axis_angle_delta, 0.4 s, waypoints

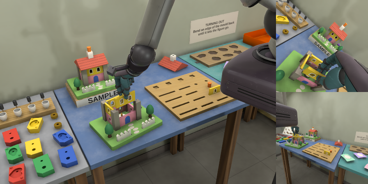R 491 238 145, 2 -1 -100, 99 -15 2, 4, tips 15 36 125, 24 54 126, 6 56 125, -10 41 59, -21 41 53. Base. Camera -181 748 671, 64 -56 -52, -67 -74 -4

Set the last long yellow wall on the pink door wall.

position: -0.1 0.0 -0.6; rotation: -0.43 -0.32 -0.85 1.1; gripper: 0.0; thumb: 0.1 0.7 -0.2; index: -0.1 -0.5 -0.2; middle: 0.0 -0.3 -0.1; ring: 0.0 0.0 0.0; little: 0.0 0.0 0.0
base: 0.0 0.0 0.0
